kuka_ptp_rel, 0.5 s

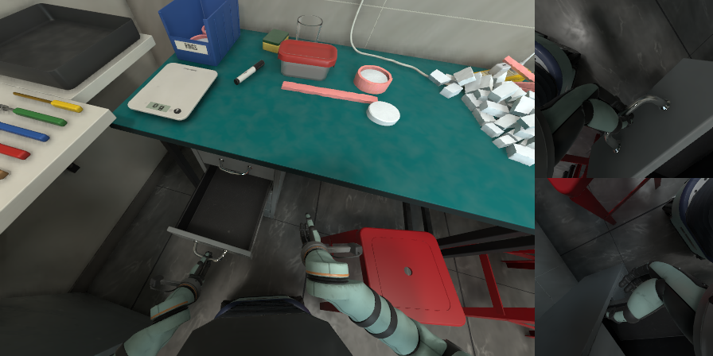R joints 18 26 -41 135 16 -106 -96, 444 -138 563, 97 0 -26, -26 0 -97, 40, tips 12 13 105, 18 66 105, 4 65 105. L joints -3 29 -31 116 0 -48 -136, 382 181 427, 92 -29 -26, 25 -8 96, 0, tips 12 -39 102, 17 -43 104, 4 -37 103. Torso joints 41. Base. Head -3 34. Camera 306 -4 1087, 49 -4 -87, -5 -100 2

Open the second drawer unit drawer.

R: GRIP(40.1)
L: PTP_REL {A1 -2.17, A2 0.74, A3 0.02, A4 0.74, A5 -1.69, A6 1.62, A7 0.37}
L: GRIP(0.5)
